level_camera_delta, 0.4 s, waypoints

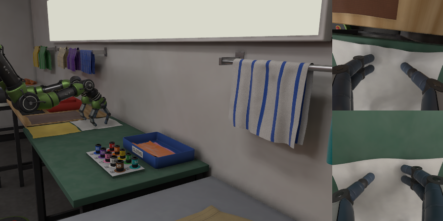R -386 457 1764, 2 100 1, -85 2 -53, 50, tips 0 -34 146, 12 33 146, -12 33 147. L -487 459 1925, 2 100 1, 84 -2 55, 50, tips 0 34 145, 12 -33 147, -12 -33 147. Base. Camera 487, 0 21 98, 100 0 0

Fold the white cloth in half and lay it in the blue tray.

R510515506499500501499t500500500i500500500m500500500 L510515505499500501500t500500500i500500500m500500500 B500500500
